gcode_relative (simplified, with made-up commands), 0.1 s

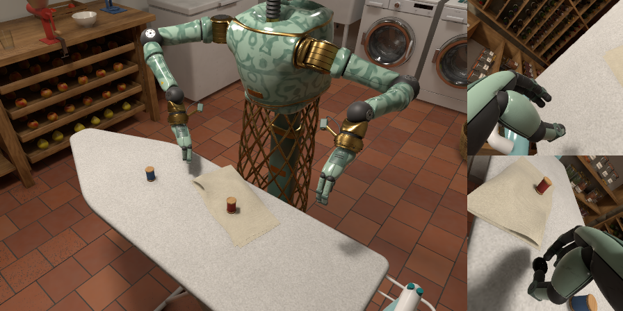R 372 -74 921, -1 -1 -100, 60 80 -1, 10, tips 14 23 91, 15 54 92, 5 37 56. L 345 382 1030, 7 1 -100, -99 -14 -7, 37, tips 12 -15 105, 18 -64 105, 3 -65 105. Camera 958 620 1618, -60 -52 -61, -65 76 0

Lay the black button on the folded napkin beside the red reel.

T1 G91 G1 X2.9 Y22.5 Z-2.5 A-0.1 B0.1 C-3.0 S0.0
T1 M100 (middle) 0.0 0.0 -1.1
T2 G91 G1 X0.2 Y0.5 Z-0.3 A0.0 B0.0 C0.0 S37.5
